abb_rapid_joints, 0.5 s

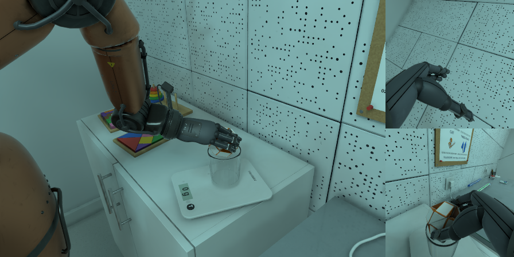R joints 14 50 13 120 36 -72 21, 559 -228 944, 71 12 -69, 30 -94 15, 62, tips 13 4 105, 17 80 107, 4 76 105, -11 76 102. L joints -19 13 1 125 20 -65 37, 551 92 1350, 86 -51 2, -46 -80 -40, 81, tips 13 10 103, 18 -89 104, 3 -89 105, -11 -90 102. Torso joints 165. Camera 198 -670 1289, 47 74 -48, 81 -58 -9
T_ROB_R: MoveAbsJ [13.8,50.4,12.6,120.3,36.4,-71.5,21.1], vmax, fine, tool0;
T_ROB_R: g_MoveTo 61.8;
T_ROB_R: Set_thumb [12.8,3.5,105.0];
T_ROB_R: Set_index [16.9,80.0,106.9];
T_ROB_R: Set_middle [3.7,75.9,105.4];
T_ROB_R: Set_ring [-10.6,75.6,102.3];
T_ROB_L: MoveAbsJ [-18.8,12.7,0.7,125.2,19.6,-65.4,37.1], vmax, fine, tool0;
T_ROB_L: g_MoveTo 80.6;
T_ROB_L: Set_thumb [12.6,10.3,103.3];
T_ROB_L: Set_index [17.8,-89.0,104.3];
T_ROB_L: Set_middle [3.3,-89.5,105.3];
T_ROB_L: Set_ring [-10.6,-90.1,102.1];
Set_torso [165.0];

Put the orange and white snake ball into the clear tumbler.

T_ROB_R: MoveAbsJ [13.8,53.0,11.8,119.5,34.5,-73.6,22.7], vmax, fine, tool0;
T_ROB_R: g_MoveTo 47.0;
T_ROB_R: Set_thumb [13.0,13.1,105.2];
T_ROB_R: Set_index [16.5,79.1,107.1];
T_ROB_R: Set_middle [3.7,69.2,104.6];
T_ROB_R: Set_ring [-10.6,76.2,102.3];
